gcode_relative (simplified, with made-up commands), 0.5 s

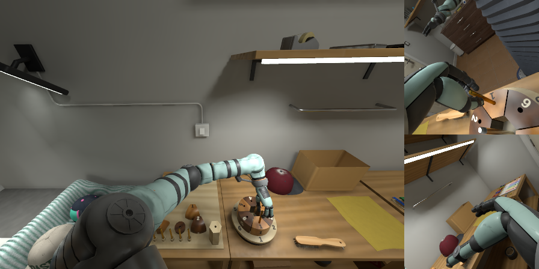R 321 -274 1075, 49 87 -2, 87 -49 6, 81, tips 13 -10 103, 18 89 104, 3 90 105. L 473 144 975, -4 -4 -100, 39 92 -5, 12, tips 12 -27 105, 18 -52 105, 3 -51 105. Base. Head 46 28. Camera 65 66 1538, 60 64 -48, 72 -69 -1

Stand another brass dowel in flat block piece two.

T1 G91 G1 X0.2 Y-0.5 Z0.0
T2 G91 G1 X-26.9 Y23.0 Z36.1 A0.1 B0.0 C2.1 S22.1
T2 M100 (thumb) 1.0 1.4 0.3
T2 M100 (index) 0.0 1.8 0.4
T2 M100 (middle) 0.7 -0.6 0.4
